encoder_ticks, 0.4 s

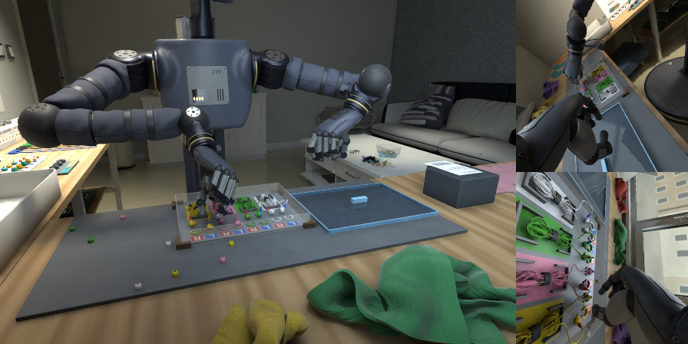R joints 68 32 -89 120 18 -81 30, 522 -72 52, 46 -41 -79, 67 74 0, 11, tips 15 29 124, 15 65 126, 6 44 74, -10 40 66, -22 39 60. L joints 56 66 -53 109 108 -75 -52, 441 239 105, 0 0 -100, -2 100 0, 11, tips 17 -28 107, 17 -65 108, 7 -44 74, -10 -40 66, -21 -39 59. Torso joints 550. Base. Camera 1110 -147 324, -91 28 -30, 29 96 -2
2818,2417,1041,3412,2254,1124,2388,11,15,29,124,15,65,126,6,44,74,-10,40,66,-22,39,60,2681,2794,1442,3291,3272,1190,1456,11,17,-28,107,17,-65,108,7,-44,74,-10,-40,66,-21,-39,59,550,0,0,2048

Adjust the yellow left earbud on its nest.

2788,2416,1024,3391,2214,1148,2398,11,15,29,124,15,66,126,6,44,74,-10,40,66,-21,39,60,2681,2794,1442,3291,3272,1190,1456,11,17,-28,107,17,-65,108,7,-44,74,-10,-40,66,-21,-39,59,550,0,0,2048
